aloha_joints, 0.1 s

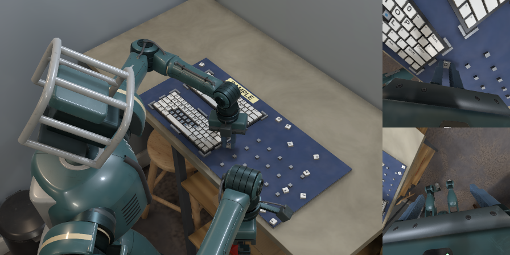R joints 120 41 -95 108 -63 97 -111, 390 -146 289, 0 0 -100, 0 -100 0, 110. L joints 24 78 -35 120 75 -87 115, 350 368 35, 0 0 -100, 98 -19 0, 15. Torso joints 372. Base. Camera 385 -846 1395, -8 68 -72, 100 4 -7
[0.423, 1.354, -0.605, 2.089, 1.314, -1.521, 2.016, 0.14, 2.100, 0.709, -1.653, 1.893, -1.106, 1.693, -1.944, 1.00, 0.372, 0.000, 0.000, 0.000]

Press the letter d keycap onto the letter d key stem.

[0.376, 1.498, -0.584, 2.133, 1.403, -1.433, 1.925, 0.10, 2.101, 0.709, -1.652, 1.895, -1.105, 1.693, -1.943, 1.00, 0.372, 0.000, 0.000, 0.000]
